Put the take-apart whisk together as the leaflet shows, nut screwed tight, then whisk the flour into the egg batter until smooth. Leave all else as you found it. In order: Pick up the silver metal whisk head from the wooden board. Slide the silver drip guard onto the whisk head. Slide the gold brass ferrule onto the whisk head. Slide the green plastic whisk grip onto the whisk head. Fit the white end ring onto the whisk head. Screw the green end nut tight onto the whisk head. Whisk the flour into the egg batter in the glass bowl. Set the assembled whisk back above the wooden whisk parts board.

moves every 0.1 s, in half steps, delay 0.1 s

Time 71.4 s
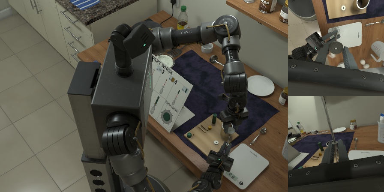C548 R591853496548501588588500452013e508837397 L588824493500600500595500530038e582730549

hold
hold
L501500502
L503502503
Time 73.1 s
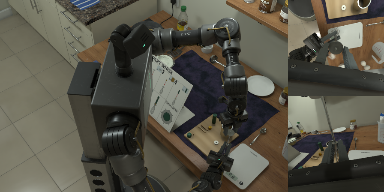C548 R590853496548501588588500452013e508837397 L589829493500600500595500530038e582733548

L500568500
L500566500
L500552500
L498534501500500500513
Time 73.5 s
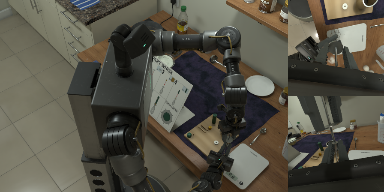C548 R591853496548501588588500452013e508837397 L589842493500600500595500530038e584741546

L500516500
hold
hold
L498500501
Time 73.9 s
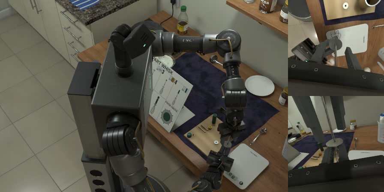C548 R591853496548501588588500452013e508837397 L589845493500600500595500530051e584745545

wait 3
L496496511
L492490526
L486490548
L482498567500500500493e505488559
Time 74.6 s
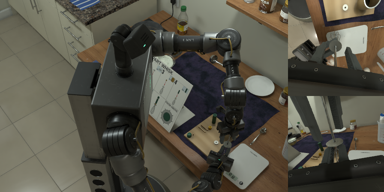C548 R591853496548501588588500452013e508837397 L588844496500600500595500530051e585743550

L481524585e506506572
L480548592500500500488e506528576
L480566597e504542583
L481568596500500500495e500548583
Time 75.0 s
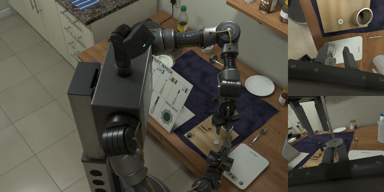C548 R590853496548501588588500452013e508837397 L584848511500600500595499530039e586745561

L481568596e495544583
L480568597500500500494e491554587
L481568596e482560593
L482568591e473574597
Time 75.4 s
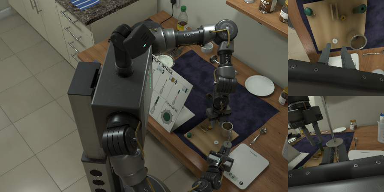C548 R591853496548501588588500452013e508837397 L581862530500600500595500530028e585755578

L487570569e474572570
L491572543e481562537
L497558517500500500500
L499540503
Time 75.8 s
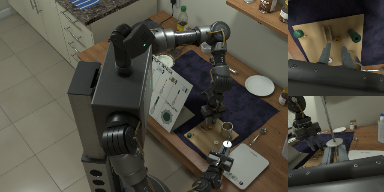C548 R591853496548501588588500452013e508837397 L578876544500600500595500530028e581769592

L499518498
L500506500
hold
hold
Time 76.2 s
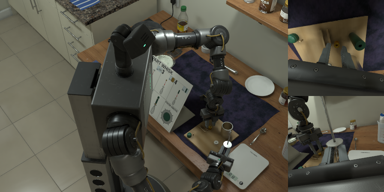C548 R591853496548501588588500452013e508837397 L578882545500600500595500530028e580773592

hold
L502508499
L503518501
L501524502
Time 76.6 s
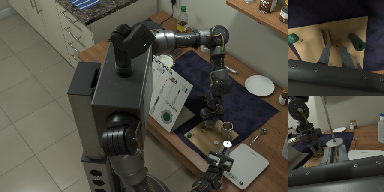C548 R591853496548501588588500452013e508837397 L578883545500600500595500530028e580774592

L501522502
L500514500
hold
hold
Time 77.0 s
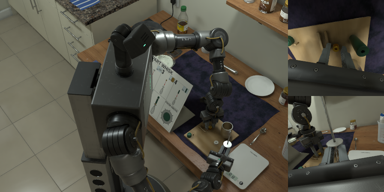C548 R591853496548501588588500452013e508837397 L579887545500600500595500530028e579776592

L500500500500500500472
L500500500
hold
hold
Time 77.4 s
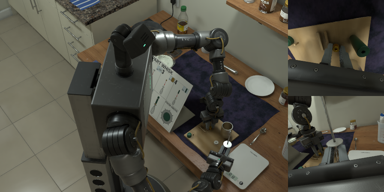C548 R591853496548501588588500452013e508837397 L579887545500600500595500530016e579777592

hold
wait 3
L500486500
L500470500
L500442500
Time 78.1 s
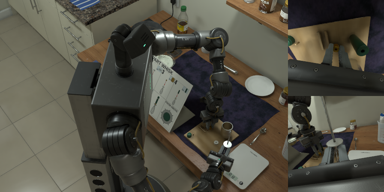C548 R591853496548501588588500452013e508837397 L579884545500600500595500530016e580775592

L499420498e507440506
L503404488e510426502
L506400473e512424488
L509406452e517430464
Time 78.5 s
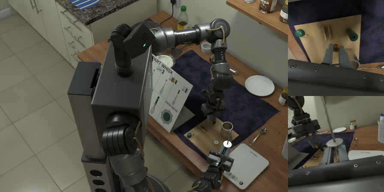C548 R591853496548501588588500452013e508837397 L579869544500600499595500530016e581765594

L514412433
L516416418
L516420414
L518420413
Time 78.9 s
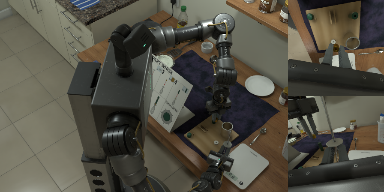C548 R591853496548501588588500452013e508837397 L582849528500600500595500530016e584749580

L518418413
L519420415
L519420415e495438430
L519420415
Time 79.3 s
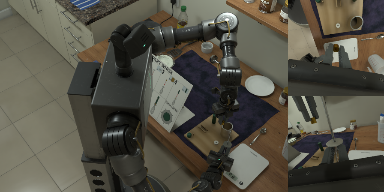C548 R591853496548501588588500452013e508837397 L585835513500600500595500530016e585741569

L516422414
L515438417
L515460425
L512484444
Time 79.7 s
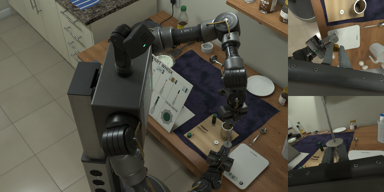C548 R590852496548501588588500452013e508837397 L588821496500600500595500530016e582731554

L510500463
L505506482
hold
L498500501497500499500
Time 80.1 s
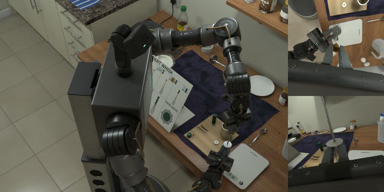C548 R591853496548501588588500452013e508837397 L590820489500600500595500530016e581730546

hold
hold
hold
L499502512
L495502522
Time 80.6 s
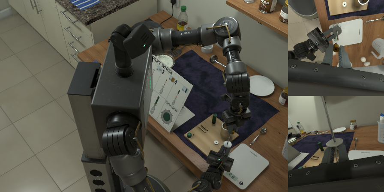C548 R591853496548501588588500452013e508837397 L590820489500600499595500530016e582731547

L495506524
L495510518
L497508508
hold
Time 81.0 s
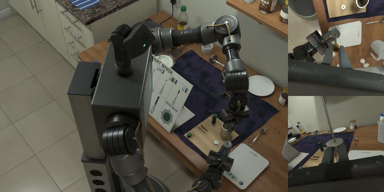C548 R591853496548501588588500452013e508837397 L589822493500600499595500530016e582732551

hold
hold
hold
L499500503
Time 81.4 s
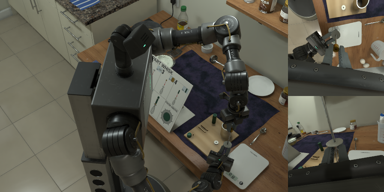C548 R591853496548501588588500452013e508837397 L589822493500600499595500530016e582732551

L499502503
hold
L500504500
L500504500
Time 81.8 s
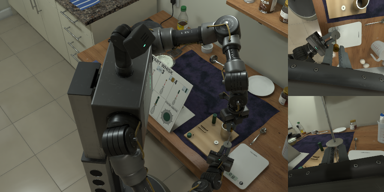C548 R591853496548501588588500452013e508837397 L589822493500600499595500530016e582732551

L500504500
L500504500
L500506500
hold
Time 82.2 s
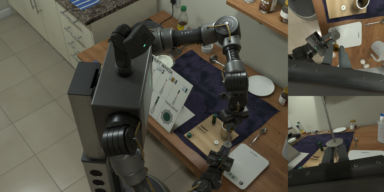C548 R591853496548501588588500452013e508837397 L589823493500600499595500530016e583733551

hold
L498500501
hold
hold
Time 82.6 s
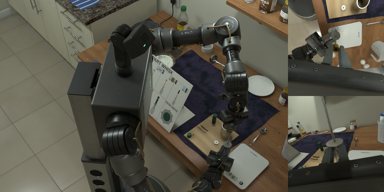C548 R590853496548501588588500452013e508837397 L589824493500600499595500530016e583733551

L500512500
L500526500e502514490
L500548500e505524491
L500564500
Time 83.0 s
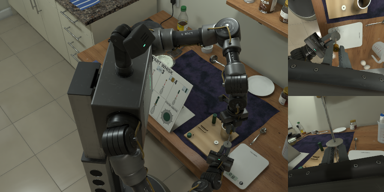C548 R591852496548501588588500452013e508837397 L589827493500600499595500530016e583734550

L500576500
L500572500
L499558498
L499540498500500500513
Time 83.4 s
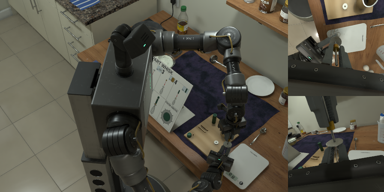C548 R591853496548501588588500452013e508837397 L589841493500600499595500530016e584744548

L500518500
hold
L500500500
hold
hold
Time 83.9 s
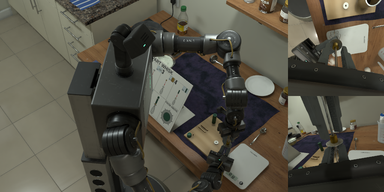C548 R591853496548501588588500452013e508837397 L589845493500600499595500530029e585748547

hold
L494494511
L490490526
L488488551
L485492575
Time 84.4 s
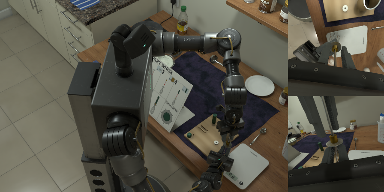C548 R591853496548501588588500452013e508837397 L588844496500600499595500530029e585747550

L489510597e502496589
L493530608e499508590
L496540614
L496542614
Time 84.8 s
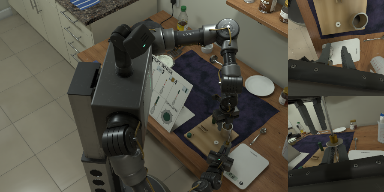C548 R590853496548501588588500452013e508837397 L586847516500600499595500530029e586746566

L496542614503500501500
L496542614
L497542615e473520597
L497544611500500500503
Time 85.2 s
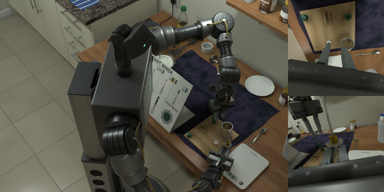C548 R591853496548501588588500452013e508837397 L586856539500600500595500530029e583752587

L499548590
L498554564e473552558
L498548534e483550531
L499538512502500499500e494538507
